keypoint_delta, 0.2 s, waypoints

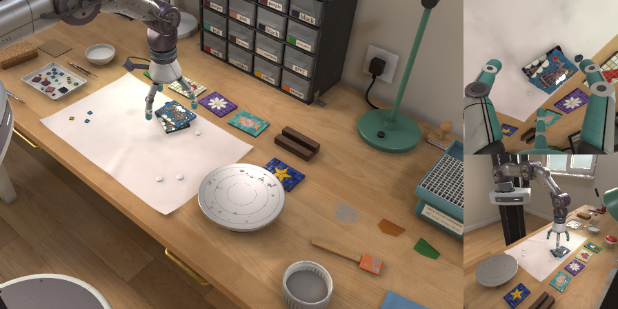R -140 733 946, 0 100 0, 60 0 80, 116, tips 0 -65 123, 56 32 123, -56 32 123. Camera 1561, 2 69 72, 100 -2 0

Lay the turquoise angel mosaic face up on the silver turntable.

R500506500496500498505499503t500500500i500500500m500500500
